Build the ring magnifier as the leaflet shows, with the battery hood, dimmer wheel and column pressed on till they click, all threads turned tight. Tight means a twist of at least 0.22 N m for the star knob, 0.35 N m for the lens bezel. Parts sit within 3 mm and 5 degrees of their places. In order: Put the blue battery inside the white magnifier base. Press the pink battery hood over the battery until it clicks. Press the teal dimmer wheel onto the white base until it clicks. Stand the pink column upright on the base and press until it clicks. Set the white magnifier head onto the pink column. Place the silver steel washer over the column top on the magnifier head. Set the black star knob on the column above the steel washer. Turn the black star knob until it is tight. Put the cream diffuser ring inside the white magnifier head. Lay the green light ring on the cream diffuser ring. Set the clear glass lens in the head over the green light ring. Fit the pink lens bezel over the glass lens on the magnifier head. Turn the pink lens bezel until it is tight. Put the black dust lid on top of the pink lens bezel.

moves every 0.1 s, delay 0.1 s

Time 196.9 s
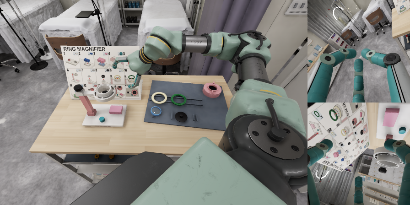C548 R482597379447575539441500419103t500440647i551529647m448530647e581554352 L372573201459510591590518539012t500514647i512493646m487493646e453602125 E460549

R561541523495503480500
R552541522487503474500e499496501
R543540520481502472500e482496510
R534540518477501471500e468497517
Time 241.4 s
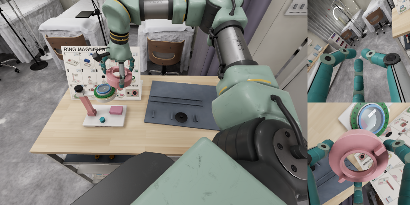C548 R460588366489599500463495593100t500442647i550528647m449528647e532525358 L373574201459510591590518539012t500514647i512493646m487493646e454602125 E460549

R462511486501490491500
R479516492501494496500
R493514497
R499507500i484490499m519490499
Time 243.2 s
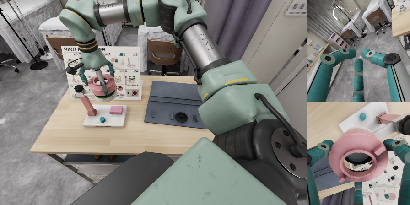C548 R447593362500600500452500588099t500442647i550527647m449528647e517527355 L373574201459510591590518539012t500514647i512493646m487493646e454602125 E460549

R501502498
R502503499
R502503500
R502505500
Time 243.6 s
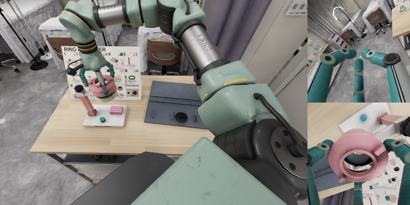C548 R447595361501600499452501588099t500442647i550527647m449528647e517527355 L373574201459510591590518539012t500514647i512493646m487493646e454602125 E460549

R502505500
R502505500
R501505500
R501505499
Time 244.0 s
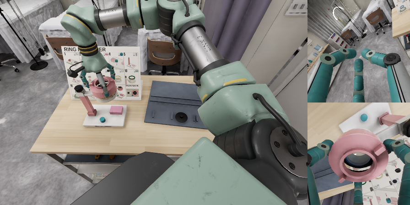C548 R447597361501600499452501588099t500442647i550527647m449528647e517528356 L373574201459510591590518539012t500514647i512493646m487493646e454602125 E460549

R501505499
R502505499
R502505500
R502505500
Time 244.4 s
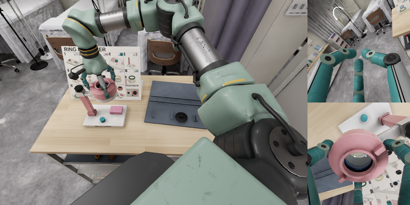C548 R447599361501600499452501588099t500442647i550527647m449528647e516530356 L373574201459510591590518539012t500514647i512493646m487493646e454602125 E460549

R501505500
R501504500
hold
hold
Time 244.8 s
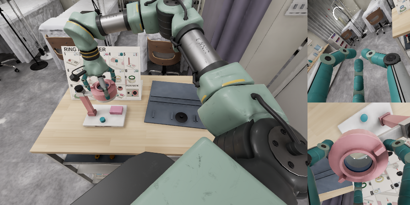C548 R447600361501600499452501588099t500442647i550527647m449528647e516531356 L373574201459510591590518539012t500514647i512493646m487493646e454602125 E460549

R502501499500523500500t499515499i480489498m521487498
R501500499500547500500t499520498i474486496m527484496
R502500500500565500500t499521498i473485496m528483496
R502500500500571499500i472485496
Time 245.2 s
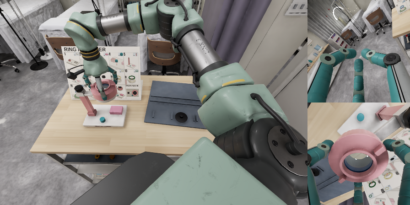C548 R447601361500600499491501600099t500443647i550527647m449528647e517532357 L373574201459510591590518539012t500514647i512493646m487493646e454602125 E460549

R502500500500572499500m529483496
R502500500500572499500
R502500500501572499500
R502500500501572499500
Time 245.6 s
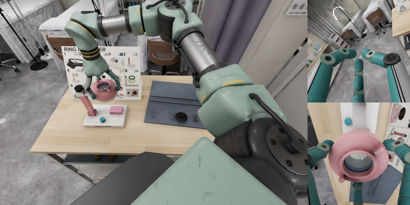C548 R447601362500600499575500566099t500443647i550527647m449528647e517534357 L373574201459510591590518539012t500514647i512493646m487493646e454602125 E460549

R502500499501572499500
R502500499500572499500
R502500499500572499500
R502500500500572499500e499515502
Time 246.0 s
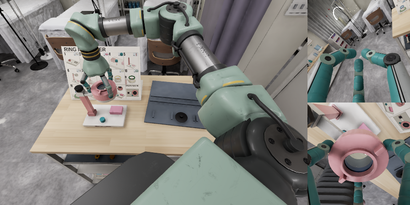C548 R447601362500600499600500499099t500443647i550527647m450528647e518537358 L373574201459510591590518539012t500514647i512493646m487493646e454602125 E460549

R502500499500572499500
R502500499500573499500
R502500499500573499500
R501500499500572499500
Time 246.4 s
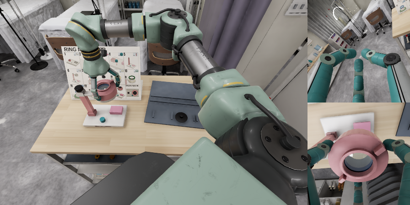C548 R448601361500600500558500418099t500442647i550526647m449528647e518541358 L373574201459510591590518539012t500514647i512493646m487493646e454602125 E460549

R501500499500572499500t499521498i472486496m528482496
R501500499499572499500
R501500499499572499500
R501500499499572499500
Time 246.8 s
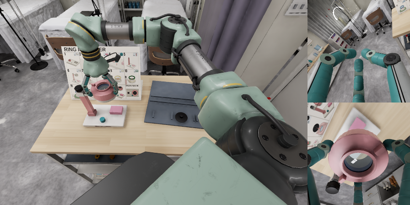C548 R447601361500600500488500401099t500442647i550527647m449527647e518545359 L373574201459510591590518539012t500514647i512493646m487493646e454602125 E460549

R501500499500572499500
R501500499500572499500
R501500499500572499500
R501500499499572499500
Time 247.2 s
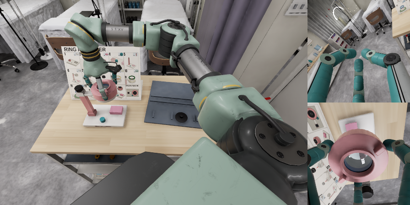C548 R447601361500600500418500442099t500442647i550527647m449527647e517549359 L373574201459510591590518539012t500514647i512493646m487493646e454602125 E460549

R501500500499572499500
R501500500500569500500
R502500500500549500500
R502500499500527500500
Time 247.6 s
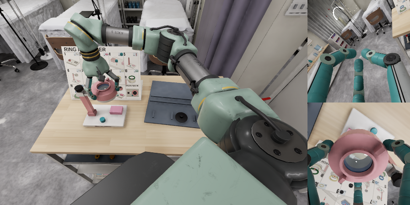C548 R447601361500600500401500516099t500442647i550527647m449527647e517554358 L373574201459510591590518539012t500514647i512493646m487493646e454602125 E460549

hold
hold
hold
hold
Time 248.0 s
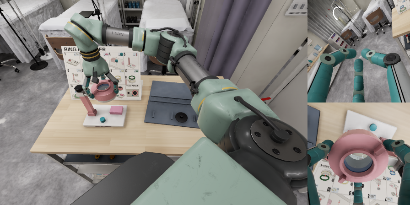C548 R447601361501600500403501524099t500442647i550527647m449527647e517554358 L373574201459510591590518539012t500514647i512493646m487493646e454602125 E460549

R502499500500500500500
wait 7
Rt499514500i481490499m520488499
Rt500504500i494497500m506496500
Rt500499500i501500500m499500500
Rt500498500i502501500m498501500
Rt500497500i503501500m498501500
Rt500495500i503502500m497502500
Rt500495500i504503500m496503500
Ri503503500m498503500
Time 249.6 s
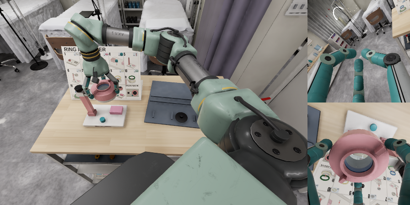C548 R447601361501600500403501524108t500437647i554529647m445529647e517554358 L373574201459510591590518539012t500514647i512493646m487493646e454602125 E460549

hold
hold
R501498499500494500500i500501500
R501498499500473500500
R501499499500449501500
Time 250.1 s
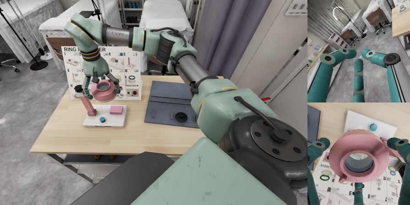C548 R447601361501600500401501516113t500435647i556532647m444532647e516553358 L373574201459510591590518539012t500514647i512493646m487493646e454602125 E460549

R502499500500433501500
R502499500500427501500
R502499500500426500500
R502499500500425500500
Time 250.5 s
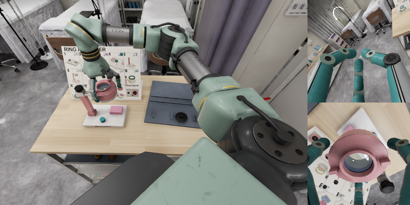C548 R447601361500600500414500449113t500435647i556532647m444532647e518548359 L373574201459510591590518539012t500514647i512493646m487493646e454602125 E460549

R502499500500425500500
R502498500500425500500
R501498500500425500500
R501498500500425500500
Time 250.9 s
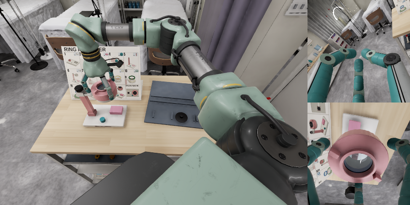C548 R448601361500600500495500400113t500435647i556532647m444532647e518543359 L373574201459510591590518539012t500514647i512493646m487493646e454602125 E460549

R501498500500424500500
R501499500500424500500
R501499500500425500500
R501499500500425500500
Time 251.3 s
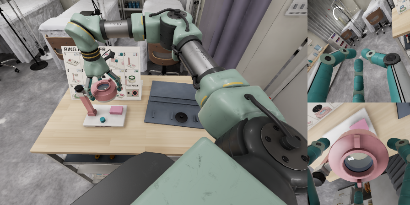C548 R447601361500600500574500433113t500435647i556532647m444532647e518539358 L373574201459510591590518539012t500514647i512493646m487493646e454602125 E460549

R501498500500425500500
R501499500500425500500
R501499500500425500500
R501499499500425500500
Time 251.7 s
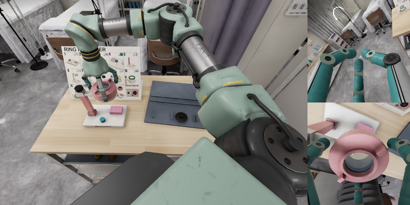C548 R447601361500600501599500514113t500435647i556532647m444532647e517535357 L373574201459510591590518539012t500514647i512493646m487493646e454602125 E460549

R501499499500425500500
R501498499499425500500
R502499499499425500500
R501498500500430500500t500505500i496498500m504498500
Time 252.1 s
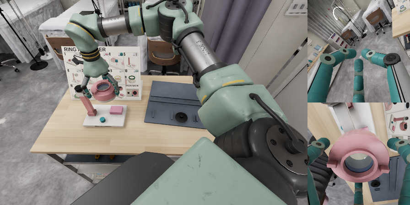C548 R447601361500600500562500579113t500435647i556532647m444532647e517532357 L373574201459510591590518539012t500514647i512493646m487493646e454602125 E460549

R501498500500451500500t500512500i490494500m510495500
R501499500500474500500i490494500m510495500
Rt500508500i496498500m500501500
Rt500501500i494496500m507496500
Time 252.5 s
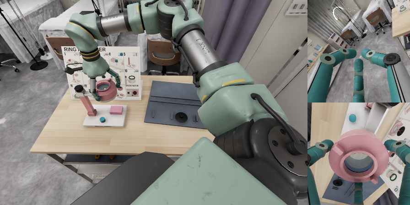C548 R447601361500600500513500599101t500442647i550529647m448529647e517531356 L373574201459510591590518539012t500514647i512493646m487493646e454602125 E460549

Rt500510500i482489499m520489499
R502499500t500519499i471482496m532482496
Rt500521498i470482495m532483495
R502499499500505500500
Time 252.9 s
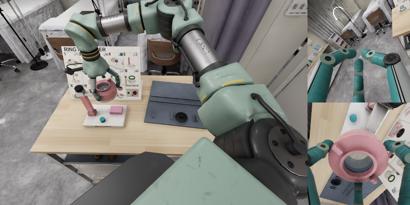C548 R447601361500600500512500599098t500442647i549528647m450528647e517531356 L373574201459510591590518539012t500514647i512493646m487493646e454602125 E460549

R501499499500526500500e500506501
R501499499500548500500t500521498i470484495
R501499500500564500500m530483495
R502499500500570500500
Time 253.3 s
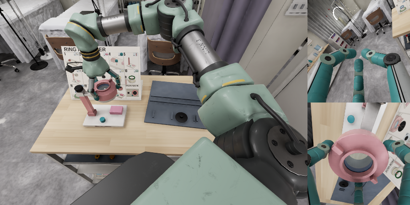C548 R447601361500600500544500590098t500443647i549528647m450529647e517533357 L373574201459510591590518539012t500514647i512493646m487493646e454602125 E460549

R502499500501572500500
R502499499501573500500
R502499499500573500500
R502499499500572500500
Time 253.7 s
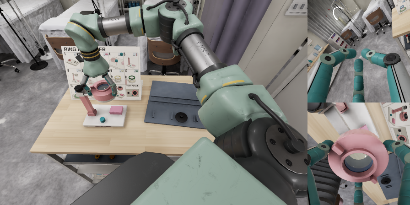C548 R447601361500600500596500528098t500443647i549528647m450528647e518535357 L373574201459510591590518539012t500514647i512493646m487493646e454602125 E460549

R502499499500572500500
R502499499501572500500e500513502
R502499499500573500500
R501499499500573500500
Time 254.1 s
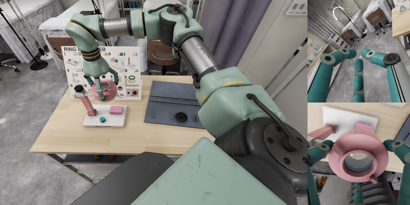C548 R448601361500600500579500438098t500442647i549527647m450528647e518539358 L373574201459510591590518539012t500514647i512493646m487493646e454602125 E460549

R501499499500573500500
R501499499500568500500
R502499499500553500500
R502499499500536500500
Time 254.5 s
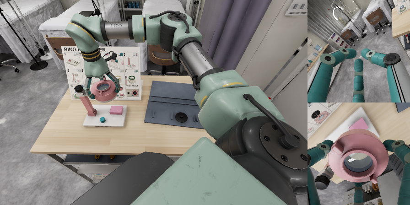C548 R447601361500600500512500401098t500442647i549527647m450528647e518543359 L373574201459510591590518539012t500514647i512493646m487493646e454603125 E460549

R502499499500524500500
R501499500500518500500
R501499500500517500500
R501499499500517500500
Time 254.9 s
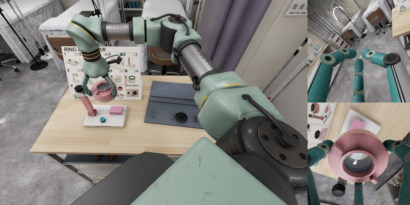C548 R448601361500600500489500401098t500442647i549527647m450528647e518544359 L373574201459510591590518539012t500514647i512493646m487493646e454602125 E460549

R502499499500517500500
R502499499500517500500
R502499500500517500500
R502498499500517500500
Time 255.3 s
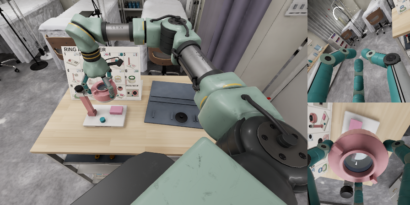C548 R448601361500600500470500405098t500442647i549527647m450528647e518545359 L373574201459510591590518539012t500514647i512493646m487493646e454602125 E460549

R502498499500517500500m529482495
R502498499500517500500
R501499500500517500500
R501499500500517500500
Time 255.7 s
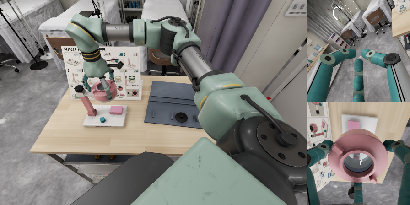C548 R448601361500600500449500414098t500442647i549528647m449527647e518546359 L373574201459510591590518539012t500514647i512493646m487493646e455602125 E460549

R501498500500517500500
R502498499500518500500
R502498499500518500500
R502499499500517500500
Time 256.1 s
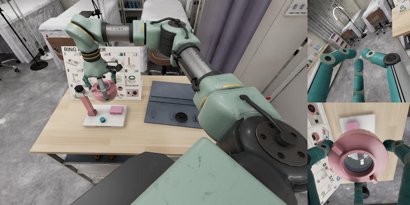C548 R447601361500600500435500424098t500442647i549527647m450528647e518547359 L373574201459510591590518539012t500514647i512493646m487493646e454603125 E460549

R502499499500514500500
R502498499500510500500
R502498499500508500500
R502499500500500500500i469486495
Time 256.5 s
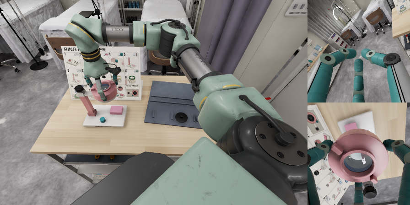C548 R447601361500600500425500433098t500442647i549527647m450528647e518548359 L373574201459510591590518539012t500514647i512493646m487493646e455603125 E460549

hold
hold
hold
hold
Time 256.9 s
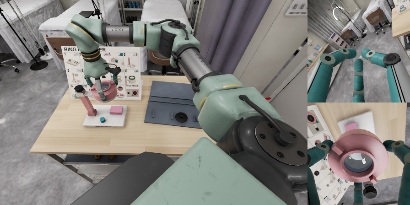C548 R447601361500600500426500433100t500441647i549528647m448528647e518548359 L373574201459510591590518539012t500514647i512493646m487493646e454603125 E460549

Rt500518499i475487497m525485497
Rt500508500i489494500m511494500
Rt500499500i501500500m499500500
Rt500498500i501501500m498501500
Rt500497500i502501500m498501500
Rt500496500i503502500m497501500
Rt500494500i506503500m495503500
Rt500496500i505503500m496503500
Ri503502500m499502500
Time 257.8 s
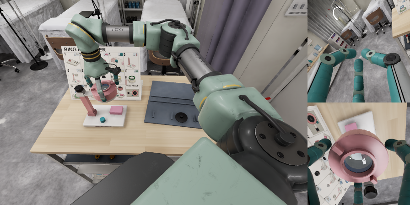C548 R448602361500600500426500433111t500436647i554531647m444531647e518548359 L373574201459510591590518539012t500514647i512493646m487493646e454602125 E460549

R501498499
Rt500501500
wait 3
R501494500
R501488500
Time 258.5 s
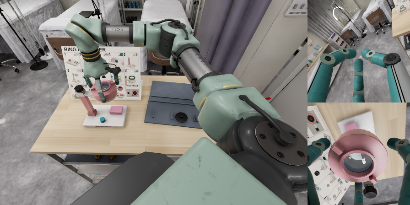C548 R447601361500600500426500433113t500436647i556532647m444532647e518548359 L373574201459510591590518539012t500514647i512493646m487493646e454602125 E460549

R502479500
R504473499501499500500
R516468498505497500500
R531468497510495500500
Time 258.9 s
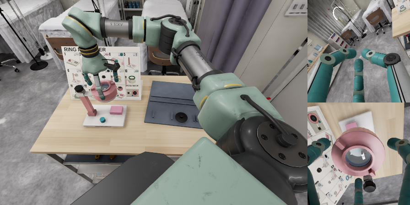C548 R449593361500600502427501432113t500436647i556532647m444532647e519542359 L373574201459510591590518539012t500514647i512493646m487493646e454602125 E460549

R546478496517493500500
R555491496523492498500t500504500i497498500m503498500
R562503495527490495500t500511500i490495500m510495500
R566510495528489492500t500511500i490495500m510495500
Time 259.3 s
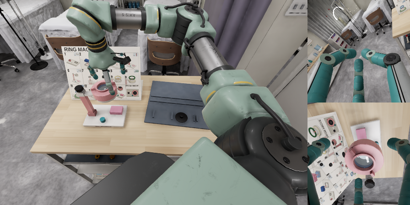C548 R465589360501597526433520428105t500440647i553530647m447530647e533536360 L373574201459509591590518539012t500514647i512493646m487493646e454603125 E460549

R570515495522487488500t500508500i490494500m510495500
R573519495514486485500t500504500i490494500m510494500
R575522496505485484500t500503500i490494500m510494500
R576525496498486483500t500505500i490494500m510494500
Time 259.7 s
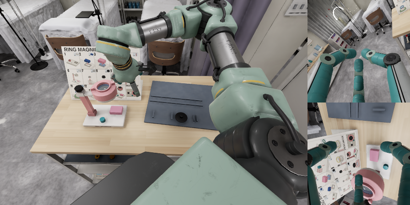C548 R489595360508588546450543425081t500448647i540523647m459523647e549534360 L373574201459510591590518539012t500514647i512493646m487493646e454603125 E460549

R575529497493486484500t500507500i490494500m510494500
R574532497489486485500t500511500i489494500m511494500
R571535498483485490500t500512500i489494500m511494500
R567538499476485497500t500512500i489493500m511494500
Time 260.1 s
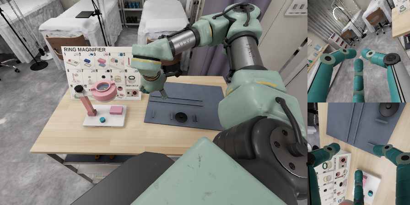C548 R514605359516591538471541413055t500460647i528516647m472517647e571539355 L373574201459510591590518539012t500514647i512493646m487493646e454603125 E460549

R562542500472486504500t500513500i495497500m506496500
R556545500471488509500t500513500i495497500m505497500
R546546500476490510500t500503499i495497498m504497498
R535545500483492510500t500508496i486492494m514492494
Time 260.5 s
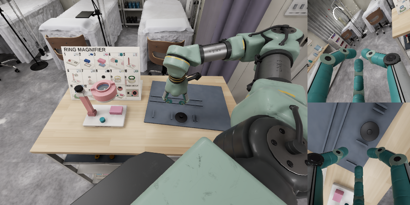C548 R532621358506599508484509402034t500474647i521512647m479512647e597550341 L372574201459510591590519539012t500514647i512493646m487493646e453602125 E460549

R521539499490494507500t500503499i497498499m503498499
R511530499t500511497i490495496m510495496
R504518499t500516494i485492491m514492491
Rt500497502i504502502m497502502
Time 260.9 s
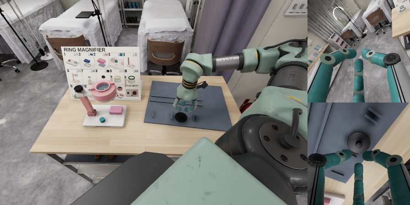C548 R538633358500600500489499401008t500484643i509505641m491505641e602553337 L372574201459510591590518539012t500514647i512493646m487493646e453602125 E460549

Rt500493504i511506505m490506505
R500499499
hold
hold
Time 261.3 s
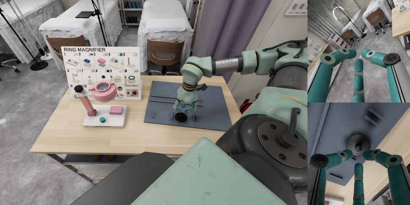C548 R538633358500600500489500401027t500478646i518510646m482510646e602553337 L372574201459510591590518539012t500514647i512493646m487493646e453602125 E460549

hold
hold
R499498499
hold
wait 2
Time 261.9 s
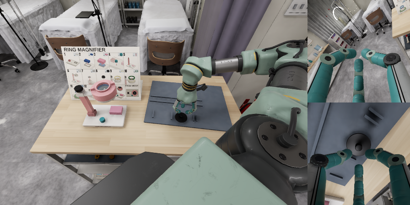C548 R538633358500600500489500401029t500477647i519511646m481511646e601553338 L372574201459510591590518539012t500514647i512493646m487493646e453602125 E460549

R500508499
R500517499
R501525499
R501527500
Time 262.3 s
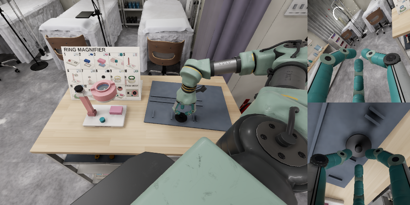C548 R538639358500600500489500401029t500477647i519511646m481511646e600553339 L372574201459510591590518539012t500514647i512493646m487493646e453602125 E460549

R501524499
R501519499
R500511499
hold
